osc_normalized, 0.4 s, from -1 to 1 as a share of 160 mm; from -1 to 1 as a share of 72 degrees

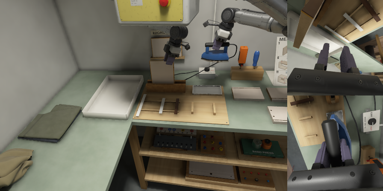R 315 -200 305, -8 34 -94, 98 22 0, 25. L 186 38 254, -17 33 -93, -77 -63 -9, 28. Base. Camera -798 -334 778, 70 41 -58, 42 -90 -13

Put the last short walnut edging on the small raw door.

[0.000, 0.000, 0.000, 0.000, 0.000, 0.000, 1.00, -0.352, -0.222, -0.380, -0.072, -0.110, 0.351, 0.41, 0.000, 0.000, 0.000]
